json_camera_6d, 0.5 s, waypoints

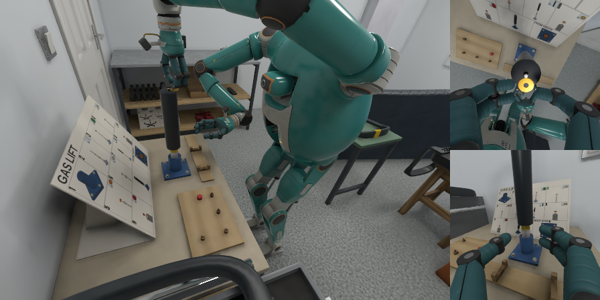R -89 -68 802, -76 33 -56, -65 -49 59, 45, tips 0 -31 145, 12 31 147, -12 31 147. L -153 -195 620, -7 80 60, -59 -52 62, 29, tips 0 24 130, 12 -22 131, -12 -22 131. Base. Camera 559, 7 -80 -60
{"right": {"position": [-0.089, -0.068, 0.802], "rotation": [0.081, -0.809, -0.582, -0.649, -0.486, 0.585], "gripper": 0.045, "thumb": [0.000, -0.031, 0.145], "index": [0.012, 0.031, 0.147], "middle": [-0.012, 0.031, 0.147]}, "left": {"position": [-0.153, -0.195, 0.620], "rotation": [-0.806, 0.307, -0.506, -0.587, -0.522, 0.618], "gripper": 0.029, "thumb": [0.000, 0.024, 0.130], "index": [0.012, -0.022, 0.131], "middle": [-0.012, -0.022, 0.131]}, "base": [0.000, 0.000, 0.000]}

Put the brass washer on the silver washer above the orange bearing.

{"right": {"position": [-0.089, -0.068, 0.803], "rotation": [0.080, -0.809, -0.582, -0.649, -0.486, 0.586], "gripper": 0.045, "thumb": [0.000, -0.032, 0.145], "index": [0.012, 0.031, 0.147], "middle": [-0.012, 0.031, 0.147]}, "left": {"position": [-0.155, -0.183, 0.629], "rotation": [-0.806, 0.307, -0.506, -0.587, -0.523, 0.618], "gripper": 0.029, "thumb": [0.000, 0.024, 0.130], "index": [0.012, -0.022, 0.131], "middle": [-0.012, -0.022, 0.131]}, "base": [0.000, 0.000, 0.000]}
